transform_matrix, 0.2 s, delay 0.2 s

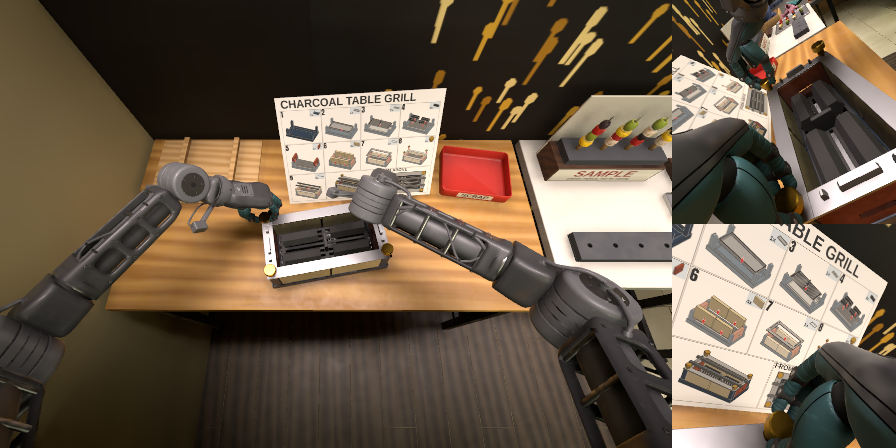R 598 -92 130, 3 -1 -100, 92 -39 3, 20, tips 14 28 124, 23 64 125, 6 63 125, -10 43 56. L 544 182 130, 1 -2 -100, -31 95 -2, 20, tips 15 -29 124, 24 -64 125, 6 -64 125, -10 -43 55. Base. Head 1 66. Camera 219 1 825, 40 0 -91, 1 -100 0
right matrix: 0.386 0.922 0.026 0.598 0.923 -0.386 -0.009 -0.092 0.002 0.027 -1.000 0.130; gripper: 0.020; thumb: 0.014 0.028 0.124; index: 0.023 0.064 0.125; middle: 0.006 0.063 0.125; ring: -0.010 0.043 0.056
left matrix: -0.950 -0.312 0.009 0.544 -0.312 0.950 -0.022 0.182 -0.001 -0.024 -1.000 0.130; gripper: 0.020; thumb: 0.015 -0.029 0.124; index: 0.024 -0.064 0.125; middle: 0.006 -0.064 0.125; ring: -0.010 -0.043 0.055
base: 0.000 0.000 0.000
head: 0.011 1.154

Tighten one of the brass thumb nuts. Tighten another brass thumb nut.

right matrix: 0.938 0.347 0.009 0.600 0.348 -0.937 -0.029 -0.092 -0.001 0.031 -1.000 0.131; gripper: 0.005; thumb: 0.017 0.045 0.119; index: 0.022 0.056 0.122; middle: 0.005 0.054 0.121; ring: -0.010 0.042 0.056
left matrix: -0.888 0.459 -0.014 0.543 0.459 0.888 -0.020 0.181 0.004 -0.024 -1.000 0.130; gripper: 0.006; thumb: 0.016 -0.046 0.119; index: 0.022 -0.054 0.122; middle: 0.006 -0.057 0.122; ring: -0.010 -0.043 0.056
head: 0.013 1.154
